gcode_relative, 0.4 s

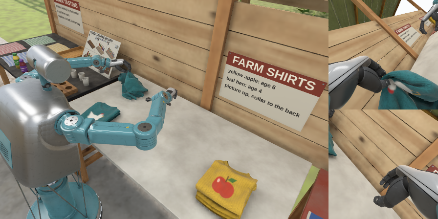R 695 -286 152, 45 13 -88, 85 24 47, 36, tips 15 22 124, 21 72 125, 4 73 125. L 731 150 166, 51 -41 -75, -59 47 -66, 0, tips 17 -42 122, 21 -58 125, 4 -56 124. Base. Camera -173 -970 906, 61 52 -60, 67 -74 4

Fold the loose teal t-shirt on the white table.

T2 G91 G1 X-6.4 Y-13.9 Z31.5 A-0.2 B-0.4 C2.6 S0.0
